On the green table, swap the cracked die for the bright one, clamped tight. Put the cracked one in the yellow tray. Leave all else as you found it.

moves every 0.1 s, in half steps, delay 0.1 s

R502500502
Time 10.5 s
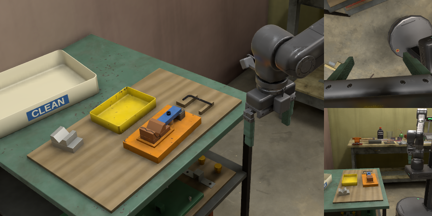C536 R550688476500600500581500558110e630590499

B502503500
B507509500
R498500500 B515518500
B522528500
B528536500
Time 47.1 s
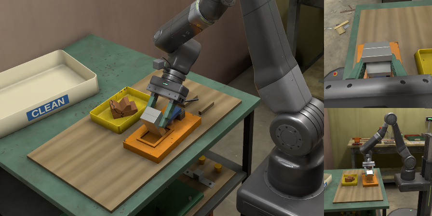C536 R478716528456567441420501560050e537599522

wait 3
R504492497
hold
R502494498
hold
R502494500
hold
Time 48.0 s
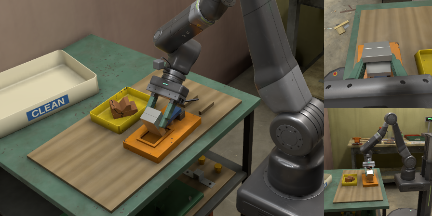C536 R478716527456567441420501560050e538599521

R505494503
R507494505
R507496507500500500500
R507496505506500497500
R504496501514500489500
R501496496521500484500
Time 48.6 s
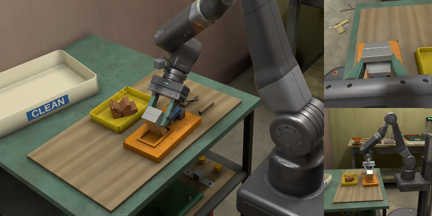C536 R479717529456569442420501560050e538598521

R501496496523500482500
R502496498523500482500
R502498498525500481500
R502498498525498481500
R502498498525498481500
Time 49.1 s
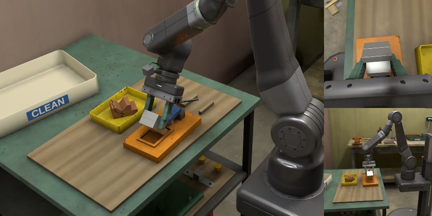C536 R478718527469586459420500561050e540595511

R502498498525500481500
R500500498525500481500
R500500498525500481500
R502500500523500482500
R502500500523500482500
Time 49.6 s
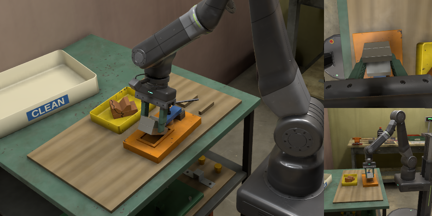C536 R478720527486597481420500560050e539594503

R504502499525500481500
R504502501523500484500
R504500501520500486500
R502498502515500491500
hold
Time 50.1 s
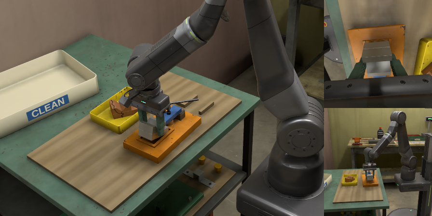C536 R478722527502600502420500561050e534596498

hold
R502492502500500500500
hold
R504492501502500498500
R504492501507500495500
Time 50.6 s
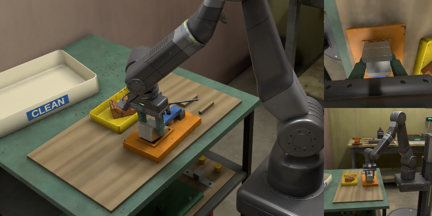C536 R478723527504600505420500561050e533596498

R507494503511500492500
R509496506513500492500
R509498506513500492500
R507496505511500492500
R502496502509500492500
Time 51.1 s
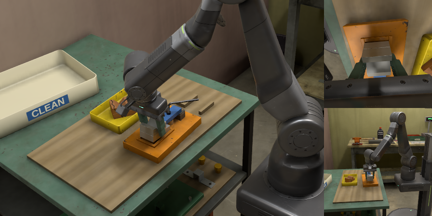C536 R479723528511598514420500560050e530597497

R502498500511500492500
R502500498511500492500
R501500496511500492500
R499498496507500495500
hold
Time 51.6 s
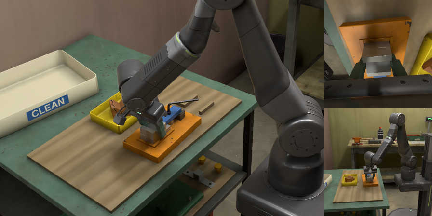C536 R479725528518596523420500561050e525599495

hold
R502500500500500500518
hold
hold
hold
hold
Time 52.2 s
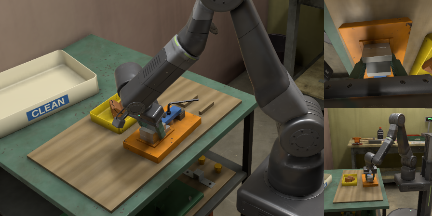C536 R479725528519595525420500561051e524600494

hold
R502496502
R502486500
R502472500496500503500
R502456502493500505500
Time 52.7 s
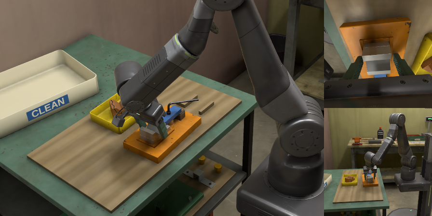C536 R479723528519595524420500560068e525599494

R503448504489500508460
R504460509482500513460
R503478518475502519460
R501492528473502521500
R499496537477506518500
